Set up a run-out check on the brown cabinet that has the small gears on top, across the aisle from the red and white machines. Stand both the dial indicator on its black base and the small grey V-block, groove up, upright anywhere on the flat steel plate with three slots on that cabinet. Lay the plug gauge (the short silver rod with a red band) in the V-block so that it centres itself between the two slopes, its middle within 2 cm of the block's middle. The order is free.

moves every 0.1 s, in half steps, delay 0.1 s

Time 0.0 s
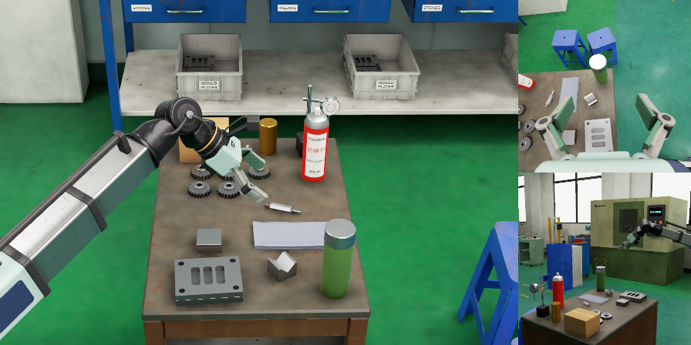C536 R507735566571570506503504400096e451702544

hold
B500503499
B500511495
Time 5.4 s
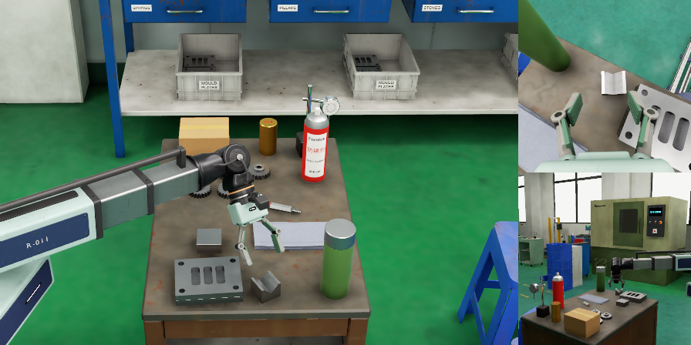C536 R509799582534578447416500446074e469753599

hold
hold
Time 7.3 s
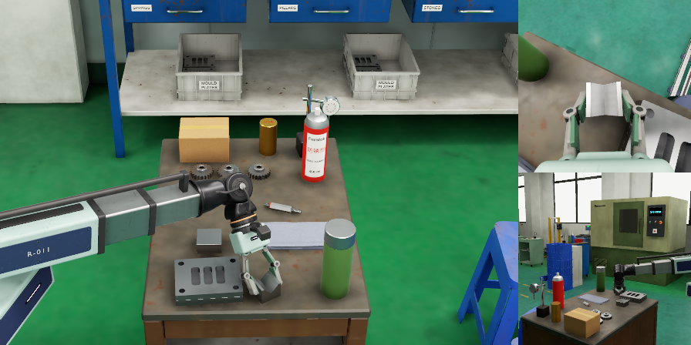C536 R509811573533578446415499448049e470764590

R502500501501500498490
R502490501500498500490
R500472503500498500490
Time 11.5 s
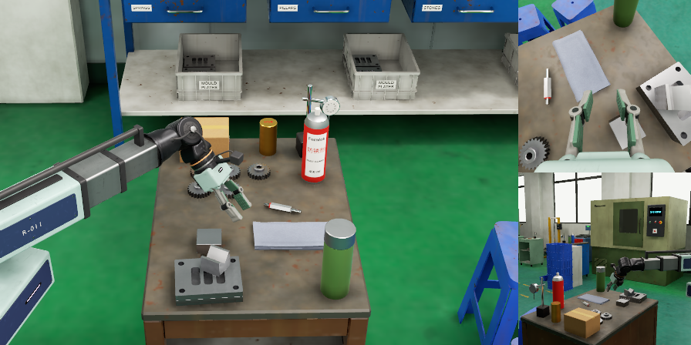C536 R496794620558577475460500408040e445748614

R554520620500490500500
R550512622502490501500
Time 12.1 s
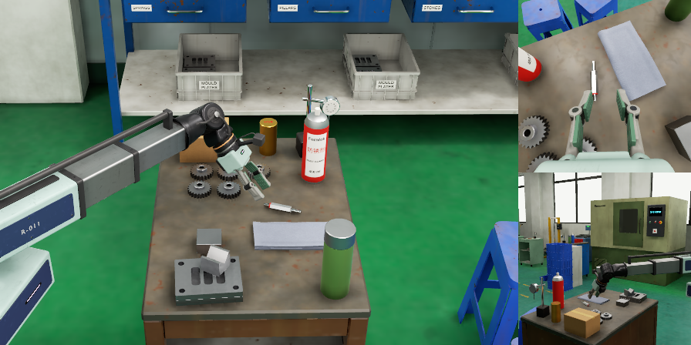C536 R508800649560577480468500405040e457754640

R515526514
hold
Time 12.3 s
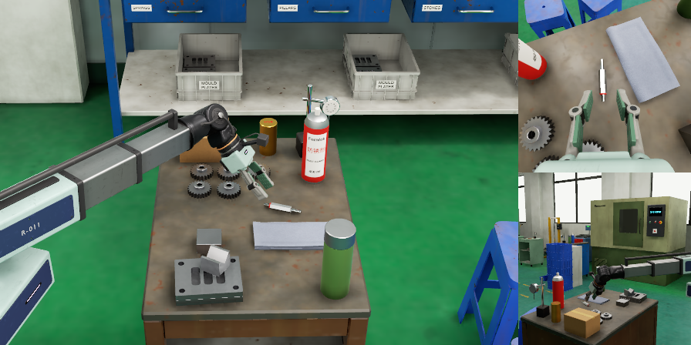C536 R510803652560578481469500405040e460756644

hold
hold
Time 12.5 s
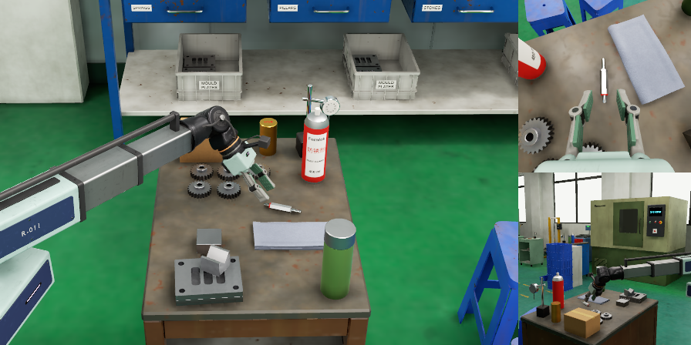C536 R510804652560578481470500405040e460758644

R507518498
R514536495
R518546496
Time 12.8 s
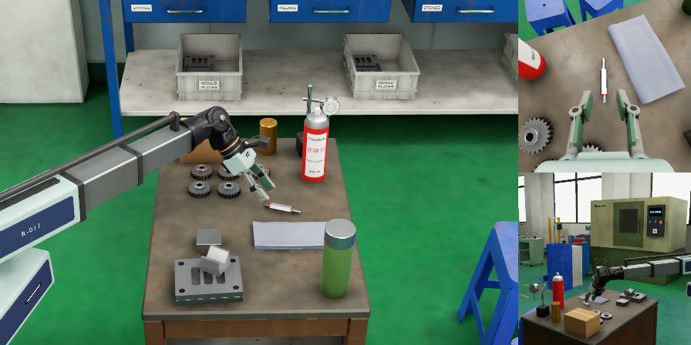C536 R510804652560578481470500405040e461758643

R518544496
R511530499
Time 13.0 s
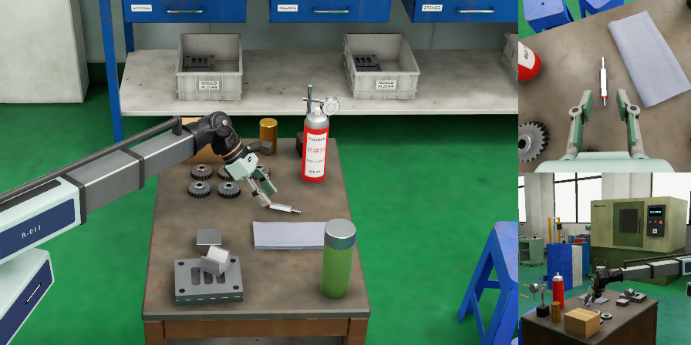C536 R512808652560578481470500405040e462762643

hold
R503504500
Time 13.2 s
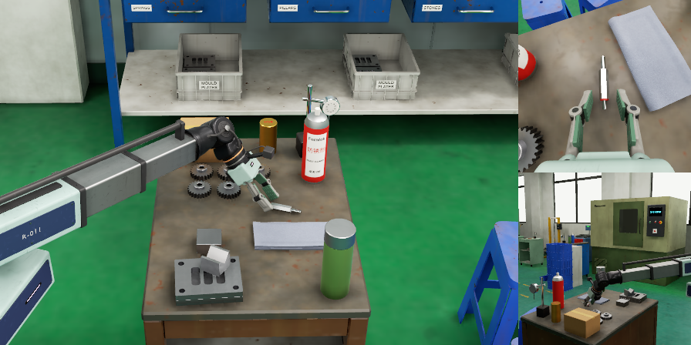C536 R513812651560578481470500405040e463765643

hold
hold
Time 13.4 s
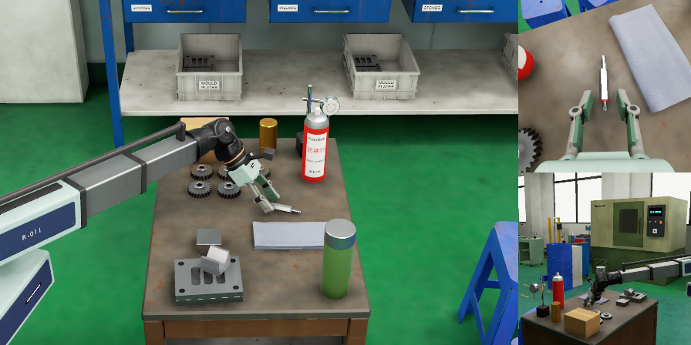C536 R514812651560578481470500405040e463765643

hold
R500500500500498500460
hold
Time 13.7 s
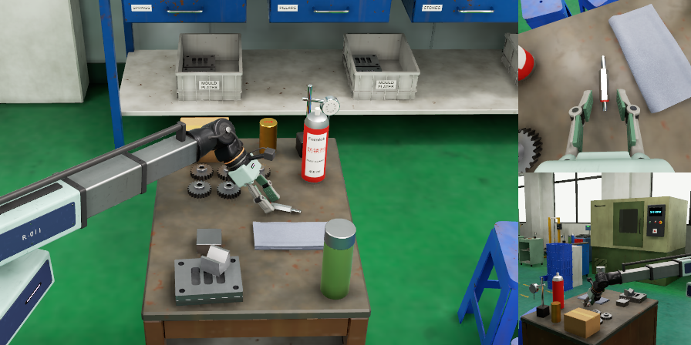C536 R514812651560578481470500405040e464765643

hold
hold
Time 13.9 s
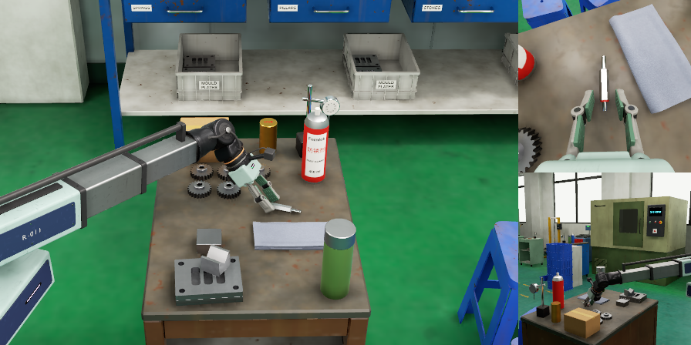C536 R514812651560578482471500404027e463765643

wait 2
R500498500
R498482499500502500500
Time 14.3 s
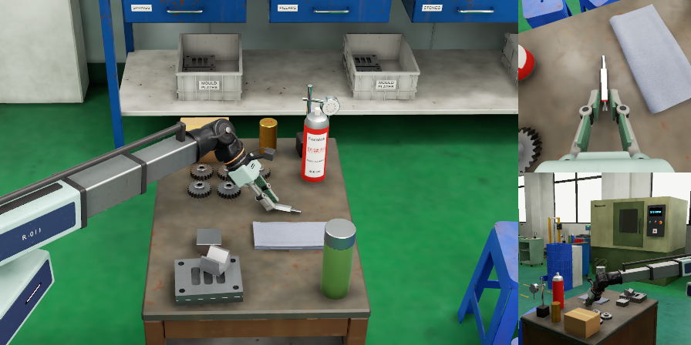C536 R514812651560578482471500404017e463765643

R493462492
R479442474500504500500
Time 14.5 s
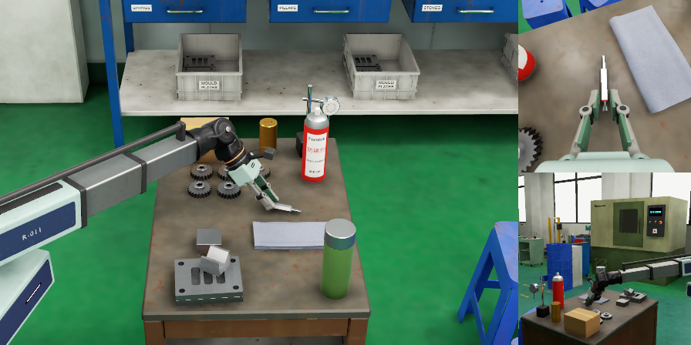C536 R514811651560578482470500405017e463765643

R462434451
R444442425498506499500
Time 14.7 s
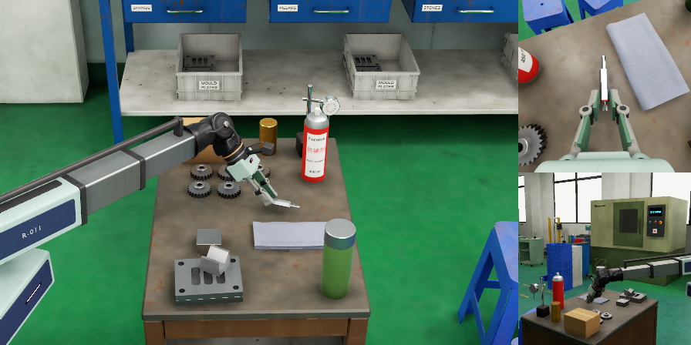C536 R512806649560578481469500405017e462761642

R432456408498506499500
R425472397498508499500
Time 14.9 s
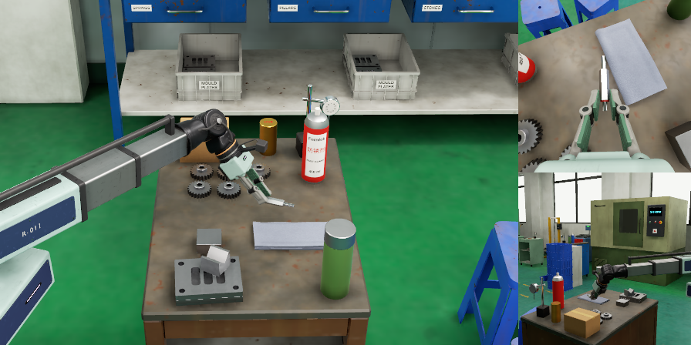C536 R507801643560578480468500405017e458756637

R423480393500510500500
R424480392500512500500
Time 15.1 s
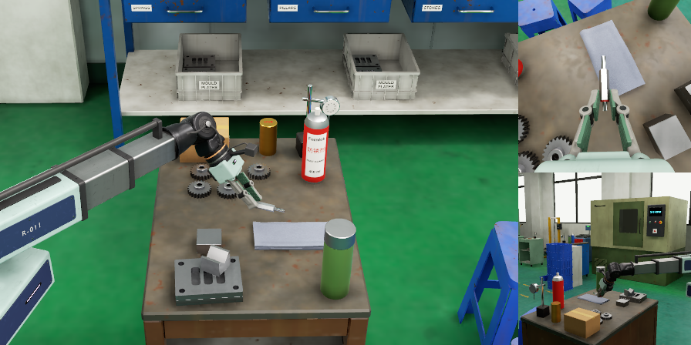C536 R501799634559578479466500406017e452754629

R426478393500514500500
R428472394500516500500
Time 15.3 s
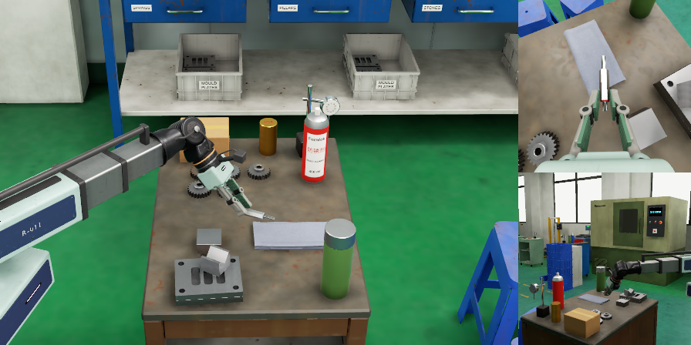C536 R494797625558578477463500407017e446752621

R428466394500514500500
R428464394499512502500
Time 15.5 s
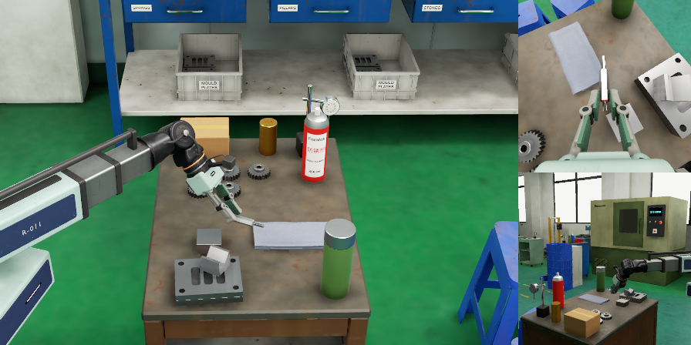C536 R488795616557578474459501409017e441750613

R429464395497510500500
R431474399498508499500
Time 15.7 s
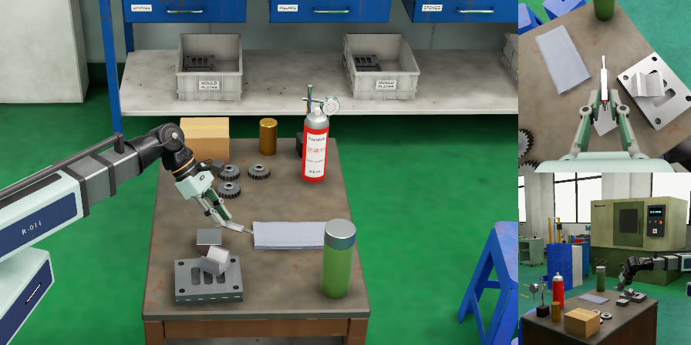C536 R482792607556578473456500410017e435748606

R438488407
R455508430500504500500
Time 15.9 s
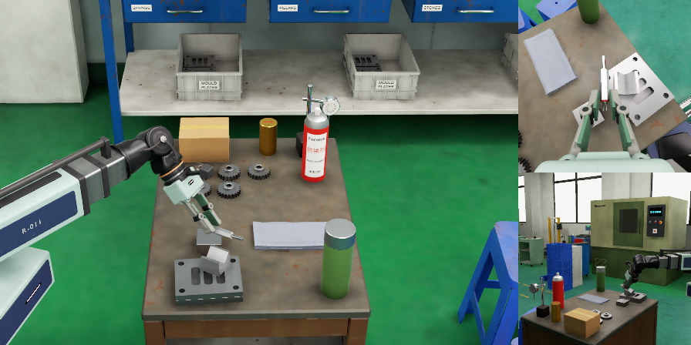C536 R477789598556578471454500411017e429745598

R473522456
R487522480
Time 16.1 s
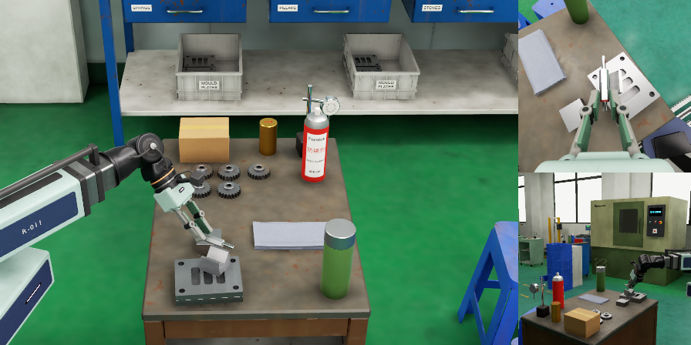C536 R473790593556578471453500411017e425746591

hold
hold
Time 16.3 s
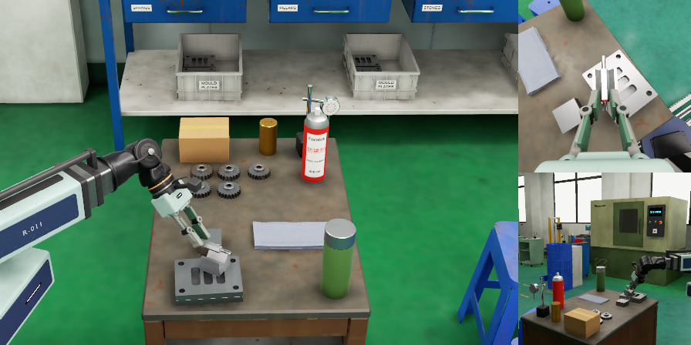C536 R472792591555578470453500412017e423747589

hold
R500512500
R500522500
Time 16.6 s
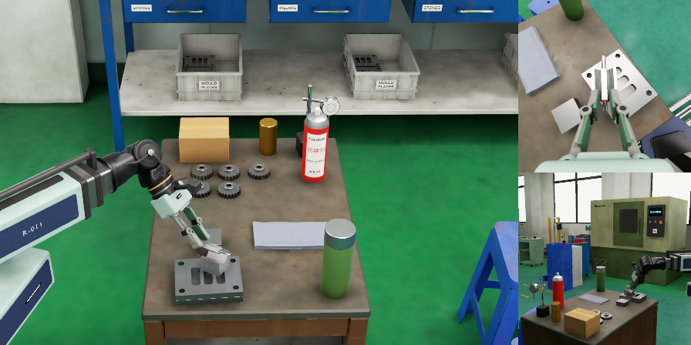C536 R472792590555578470453500412017e423748589

R502528501
R499528502500498500513
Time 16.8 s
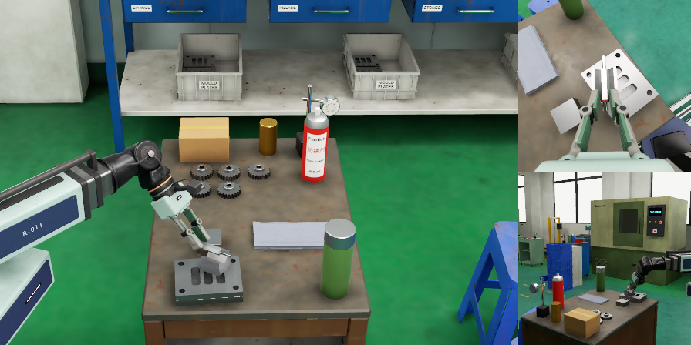C536 R472794590555578470453500412017e423749589

R499518502
hold
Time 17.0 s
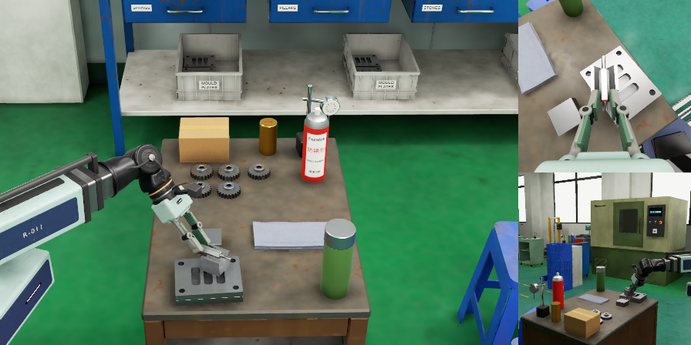C536 R472796591555578470453500412017e423751589

R500502500500500500500
hold
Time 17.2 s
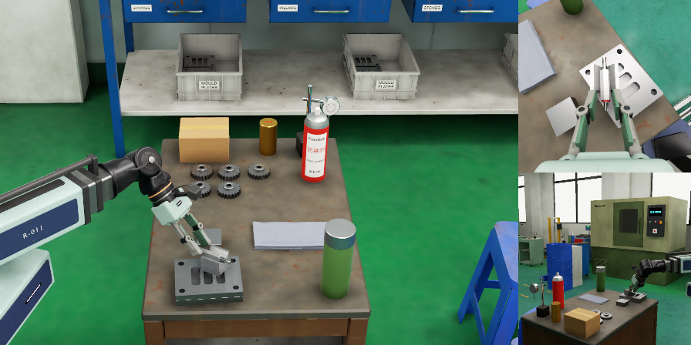C536 R472797591556578471453500412030e423752589

hold
R502480501
R502454507500498500500
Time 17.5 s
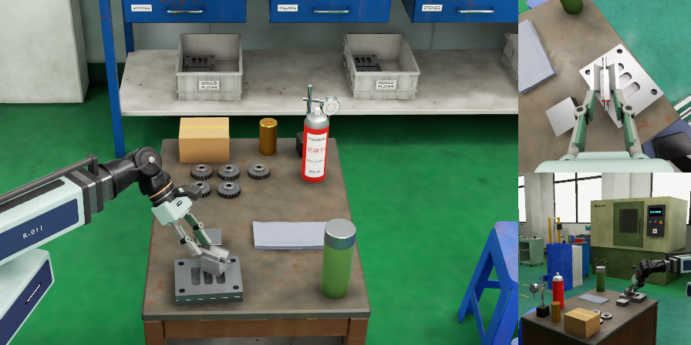C536 R472798591556578471453500412030e423752589

R510424523500496500500
R519406545500492500500
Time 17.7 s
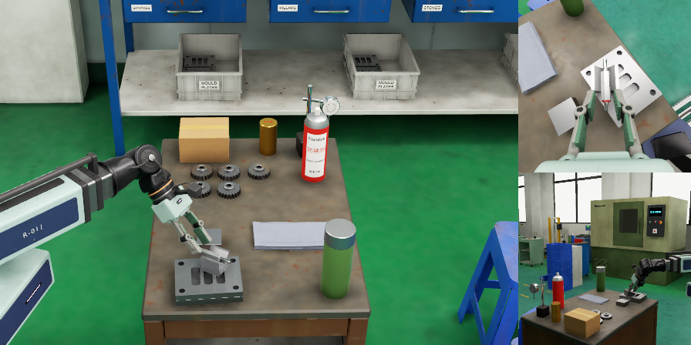C536 R472795591556578471453500411030e423749589

R536408575500490500500
R546422598498490499503
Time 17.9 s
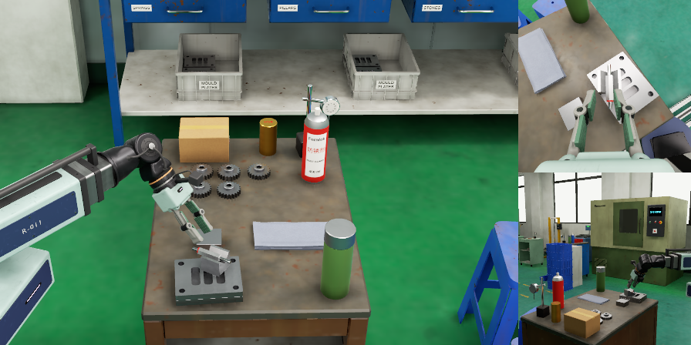C536 R473787594556578472455500411030e424743591

R555444618498490499500
R561462627498488499500
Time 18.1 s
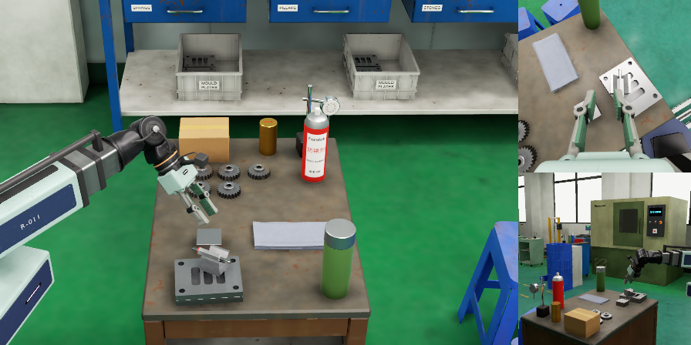C536 R477780601557578474458500409030e428737598

R563474632500488500500
R565482633501486498500
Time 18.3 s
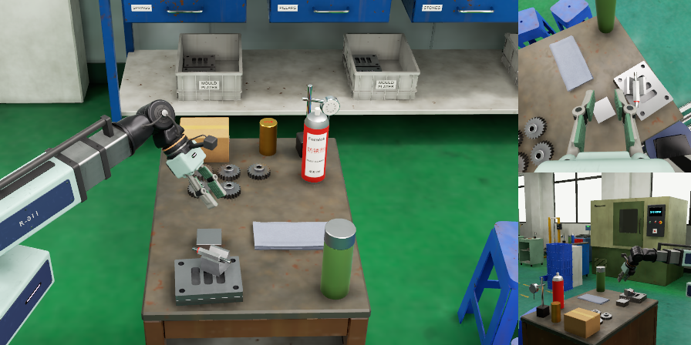C536 R481776612558578475461500408033e432734607

R567484632501486498500
R569482631501486498503
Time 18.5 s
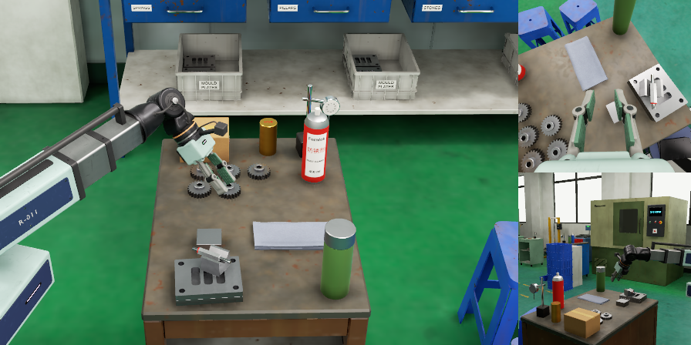C536 R485775620558578476463500407033e438733617

R570478629500484500500
R569474626500484500500
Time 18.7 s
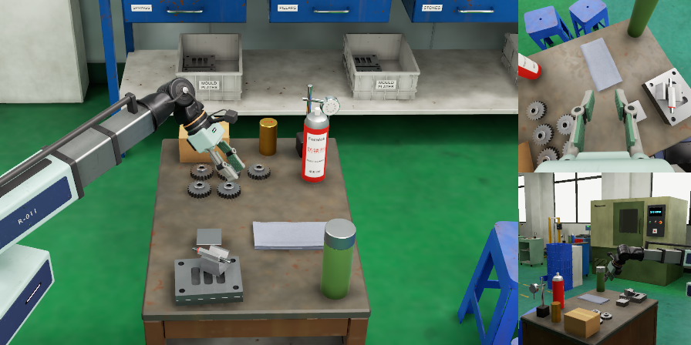C536 R492773634560577480468500405036e443732626

R569470626500482500500
R571466625501484498500
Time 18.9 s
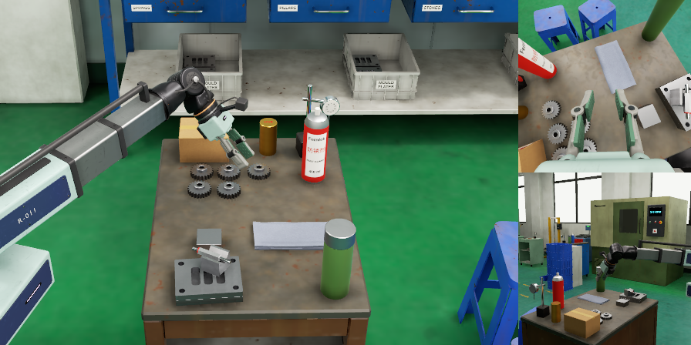C536 R498771645561577482472500404036e448730635

R569462626501484498500
R568460625500484500503
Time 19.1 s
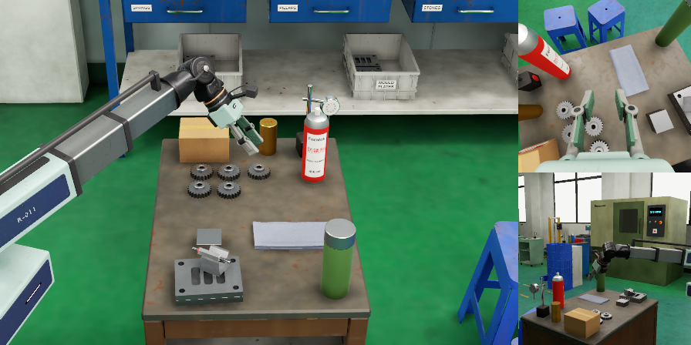C536 R504768655562577485477500403036e454727644

R565458626500484500500
R565458626500484500504
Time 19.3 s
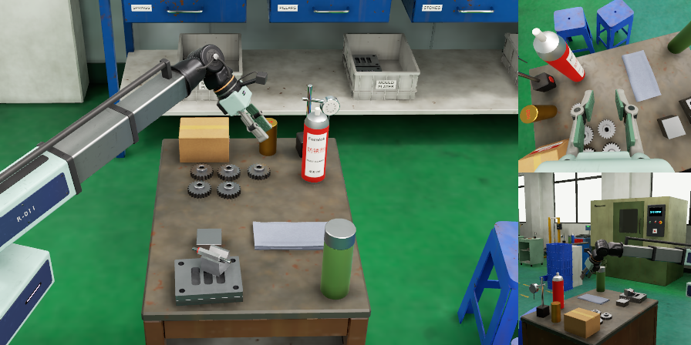C536 R510765666562577488481500402036e459724653

R562458626501484498500
R560458629501484498500
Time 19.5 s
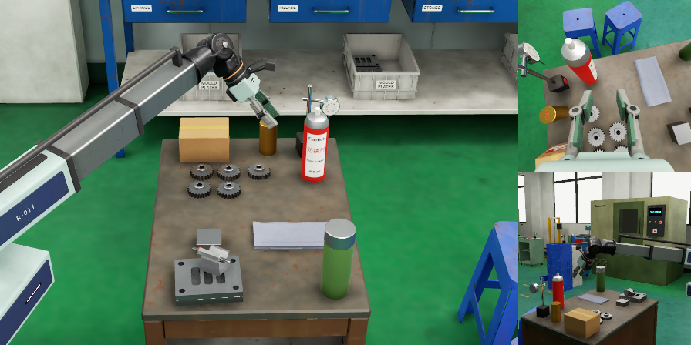C536 R515761677563577490486499401040e465721662

R557460629501486498500
R559464631501486498500
